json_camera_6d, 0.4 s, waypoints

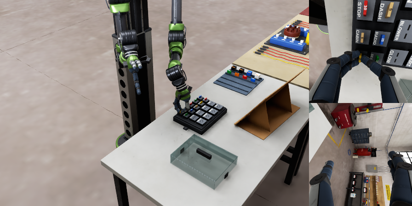R -72 -103 1361, 23 69 -68, 0 -70 -71, 126, tips 0 -75 146, 12 74 147, -12 74 147. L 153 42 1770, -4 77 64, 75 45 -49, 1, tips 0 9 145, 12 -10 147, -12 -9 147. Base. Camera 1966, -4 -81 -58
{"right": {"position": [-0.072, -0.103, 1.361], "rotation": [0.974, -0.162, 0.159, -0.001, -0.703, -0.711], "gripper": 0.126, "thumb": [0.000, -0.075, 0.146], "index": [0.012, 0.074, 0.147], "middle": [-0.012, 0.074, 0.147]}, "left": {"position": [0.153, 0.042, 1.770], "rotation": [0.664, -0.459, 0.590, 0.746, 0.447, -0.493], "gripper": 0.001, "thumb": [0.000, 0.009, 0.145], "index": [0.012, -0.010, 0.147], "middle": [-0.012, -0.009, 0.147]}, "base": [0.000, 0.000, 0.000]}

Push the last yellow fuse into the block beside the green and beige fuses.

{"right": {"position": [-0.072, -0.103, 1.360], "rotation": [0.974, -0.161, 0.160, 0.001, -0.703, -0.712], "gripper": 0.126, "thumb": [0.000, -0.075, 0.146], "index": [0.012, 0.074, 0.147], "middle": [-0.012, 0.074, 0.147]}, "left": {"position": [0.152, 0.040, 1.768], "rotation": [0.665, -0.459, 0.589, 0.746, 0.448, -0.493], "gripper": 0.009, "thumb": [0.000, 0.013, 0.145], "index": [0.012, -0.013, 0.146], "middle": [-0.012, -0.013, 0.146]}, "base": [0.000, 0.000, 0.000]}
